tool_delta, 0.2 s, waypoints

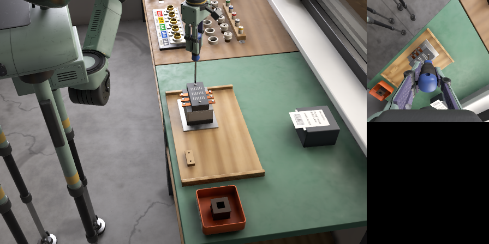R 30 735 1135, 0 100 0, 55 0 84, 31. Base. Camera 1012, -1 69 72, 100 1 0

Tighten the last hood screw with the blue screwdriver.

R499503500500500439491 B500500500
